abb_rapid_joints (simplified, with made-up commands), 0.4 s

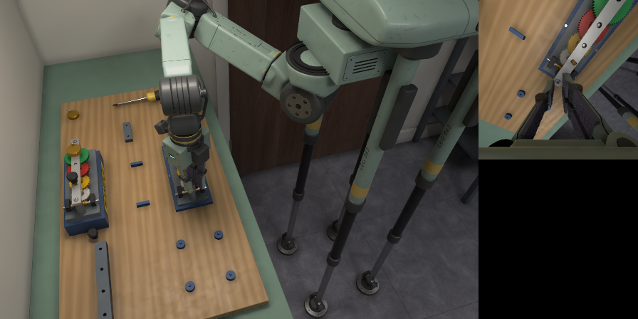R joints 53 108 -71 130 -64 93 140, 548 100 96, 0 0 -100, -86 -51 0, 14. Torso joints 619. Base. Camera 634 658 791, -22 -63 -74, -95 33 1
MoveAbsJ [52.6,107.5,-70.5,129.5,-64.1,92.9,139.7], v10, fine, tool0;
g_MoveTo 13.8;
Set_torso [619.0];
Set_base [0.0,0.0,0.0];

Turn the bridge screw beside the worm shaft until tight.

MoveAbsJ [51.1,102.2,-68.1,130.0,-66.4,98.4,88.3], v60, fine, tool0;
Set_base [-0.1,0.0,0.0];
